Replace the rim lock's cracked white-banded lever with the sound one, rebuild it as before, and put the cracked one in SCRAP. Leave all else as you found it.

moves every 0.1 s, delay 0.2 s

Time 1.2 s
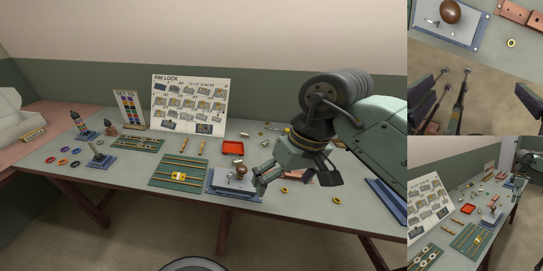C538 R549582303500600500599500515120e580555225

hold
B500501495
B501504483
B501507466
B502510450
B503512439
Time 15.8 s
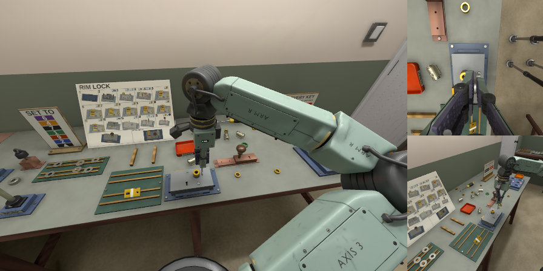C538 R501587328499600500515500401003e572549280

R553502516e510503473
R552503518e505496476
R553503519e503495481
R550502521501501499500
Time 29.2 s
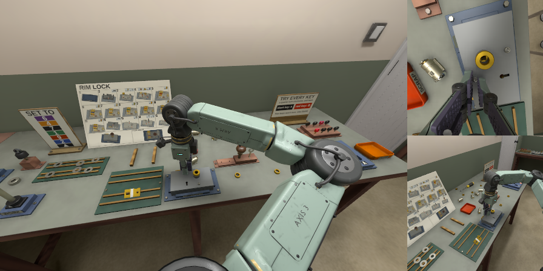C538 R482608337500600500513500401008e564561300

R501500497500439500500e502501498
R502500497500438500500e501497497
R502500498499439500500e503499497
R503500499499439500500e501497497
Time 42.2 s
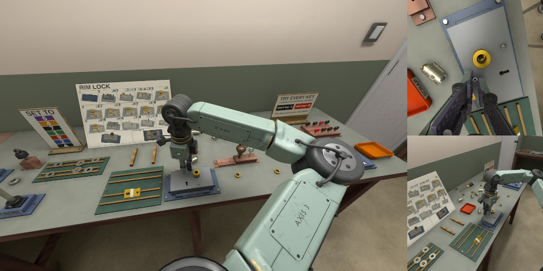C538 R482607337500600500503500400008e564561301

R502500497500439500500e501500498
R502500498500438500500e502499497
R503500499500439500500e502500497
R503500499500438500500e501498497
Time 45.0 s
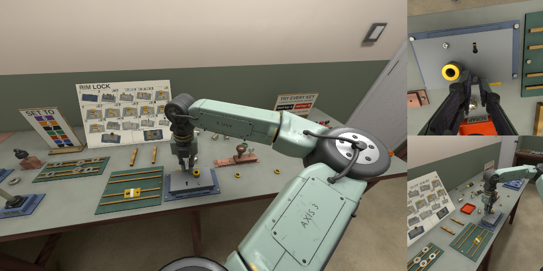C538 R484608339500600500400500508014e563550296

R498500501500468500500
R497500501500443500500
R497500501500439500500
R496500500500438500497e499525512
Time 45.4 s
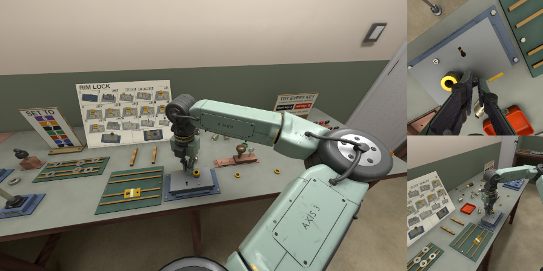C538 R484608339500600500404500529008e564552296

R497500499500439500500e500519508
R497500498500439500500e499505503
R497500498500440500500
R498500497500438501500e501498498
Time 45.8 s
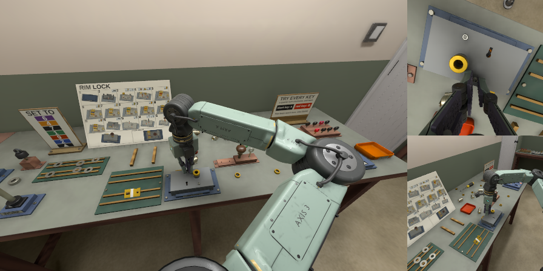C538 R483608338500600500418500443008e563561300

R499500497500439501500
R500500497500440500500e501497498
R500500496500438500500e501501499
R501500496500438500500e502501498
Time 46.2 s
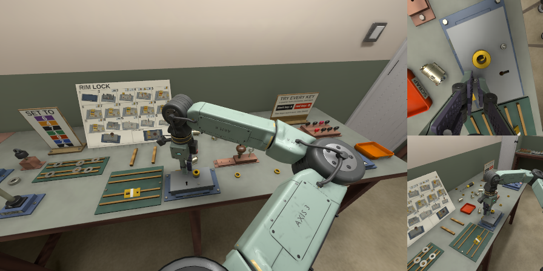C538 R482608337500600500502500400008e564561301

R502500497500437500500e501501498
R502500497500439500500e502499497
R503500498500439500500e501498497
R503500499499439500500e502498497
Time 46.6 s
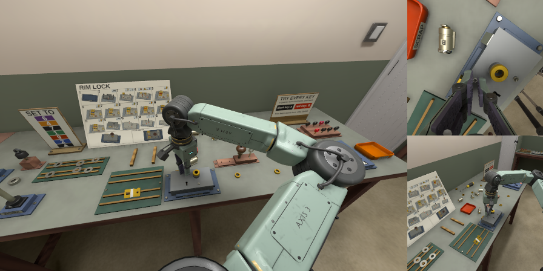C538 R483608336500600501580500440008e565561299

R503500499499438500500e502498497
R503500500500439500500
R503500501500447500506
R501500501500489500500
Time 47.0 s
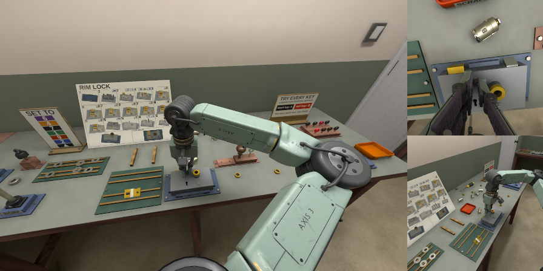C538 R484608336500600500599500513008e565561298

R498501501500533500500
R497500500500557499500
R497500499500562500500e497473493
R497500499500561500500
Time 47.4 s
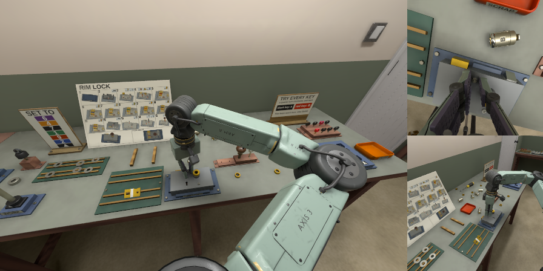C538 R484608336500600500598500522014e565560298

R497500500500561500500
R497499502500562500500e497482495
R498500502500561501500e498492498
R498500503500561501500e500503502
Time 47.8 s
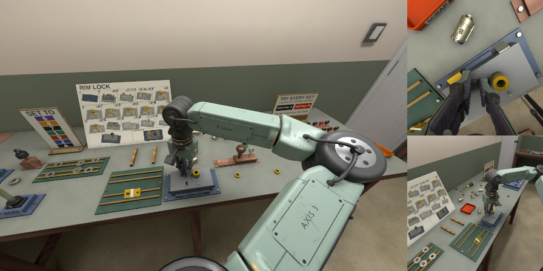C538 R483608336501600500585500447014e564551296

R499500503500561500500e499499501
R500500503500562500500e498501502
R501500503500562500500e498497500
R501500504500561500500e500502501
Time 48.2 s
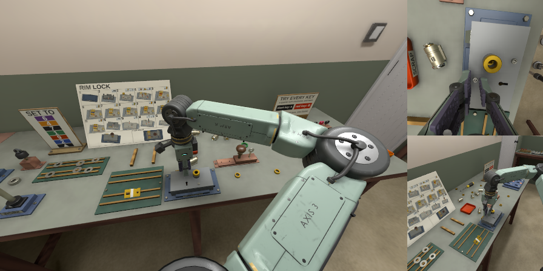C538 R482608337500600500513500401014e563549296

R501500504500562500500e499498500
R502500503500561500500e501501500
R503500503500562500500e501498498
R503500501500561500500e502503499
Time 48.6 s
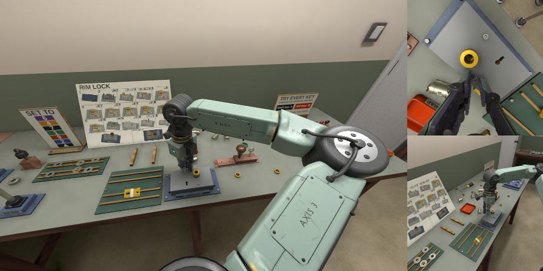C538 R482608338500600500431500428014e562549296

R504500499500561500500e501499497
R504500498500561500500e503503498
R503500498500556500500e502498496
R502500499500536500500
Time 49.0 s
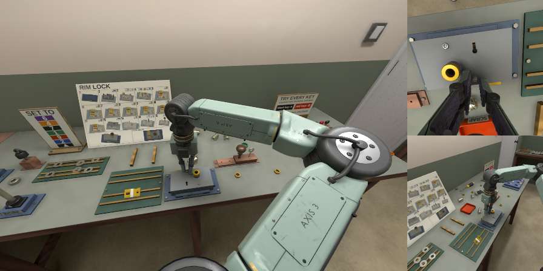C538 R484608339500600500400500509014e563549295

hold
R500500500
R500501500500500500500
hold
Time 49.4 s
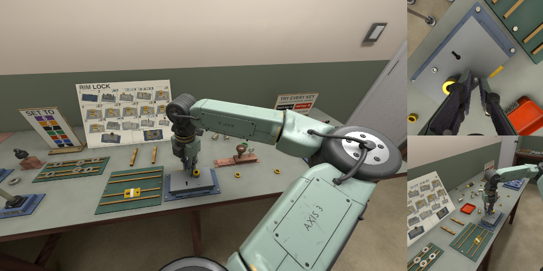C538 R485607338500600500420500559014e564548294

R500500500
R499500500500496500493
R498500501500475500500
R497500501500453500500
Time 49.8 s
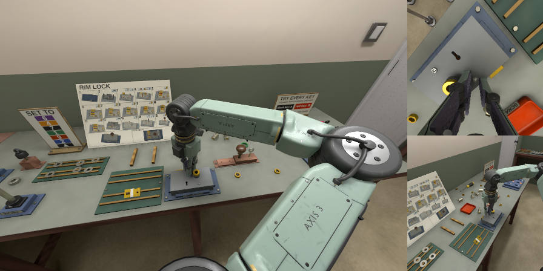C538 R485608338500600500419500558012e564548294

R497500501500442500500
R497499500500438500500e500526512
R497499500500439500497
R497499499500439500500e499517508
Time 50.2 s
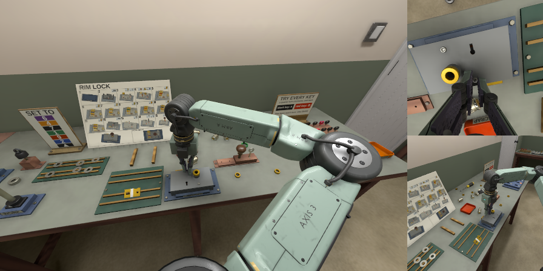C538 R484608338500600500401500484008e564557299

R497499498500438500500e500503502
R497499498500439500500
R498499497500439500500e500497499
R499499497500438500500
